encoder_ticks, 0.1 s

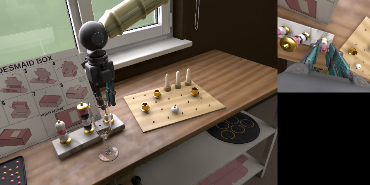R joints 105 21 65 97 102 70 -94, 736 39 885, 0 0 -100, -27 -96 0, 25. Torso joints 614. Camera 207 423 1286, 59 -62 -51, -75 -65 -8
3244,2287,2789,3154,3213,2840,984,25,614

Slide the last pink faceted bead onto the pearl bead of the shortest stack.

3227,2283,2778,3152,3196,2822,989,14,614
